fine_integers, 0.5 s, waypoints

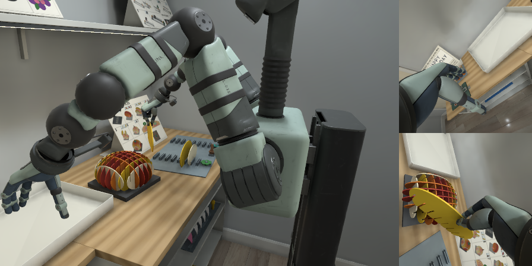R 549 -350 259, 6 -16 -99, 91 42 -2, 0, tips 13 33 105, 14 44 106, 5 38 52, -8 36 47. L 440 350 298, 0 0 -100, -100 0 0, 81, tips 13 10 103, 18 -89 104, 3 -89 105, -11 -90 102. Base. Camera 49 712 607, 24 -92 -31, -96 -27 4
54897,-35020,25935,16195,25320,-1547,0,1271,3304,10519,1388,4354,10554,544,3771,5240,-836,3646,4677,44004,34998,29773,22202,-22202,-19,8060,1264,1028,10332,1774,-8900,10427,338,-8949,10526,-1054,-9013,10208,0,0,0

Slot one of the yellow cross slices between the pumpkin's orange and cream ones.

63636,-24157,25960,8124,28850,-922,31,1524,4521,10125,1504,3650,10320,544,3773,5230,-835,3655,4679,43980,34986,29793,22207,-22206,-18,8060,1264,1028,10332,1774,-8900,10427,338,-8949,10526,-1054,-9013,10208,-7,-18,-2
